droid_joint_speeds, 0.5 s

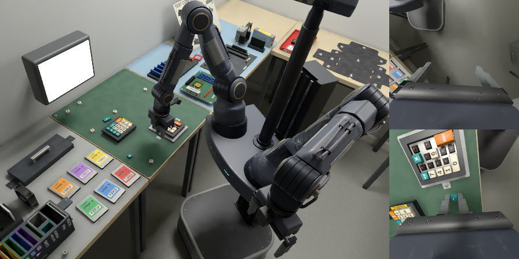R joints -14 29 -24 128 -22 23 -11, 346 -237 62, 1 0 -100, -39 92 0, 17. L joints 16 -5 -3 92 -19 87 -19, 326 413 357, 0 0 -100, 0 100 0, 110. Torso joints 549. Base. Camera 707 623 1054, -37 -60 -71, -90 42 11

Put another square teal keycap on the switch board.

[0.70, -0.38, -0.01, 0.16, -0.15, -0.02, -0.89, 0.88, 0.00, 0.00, 0.00, 0.00, 0.00, 0.00, 0.00, 0.00, 0.000, 0.000, 0.000, 0.000]
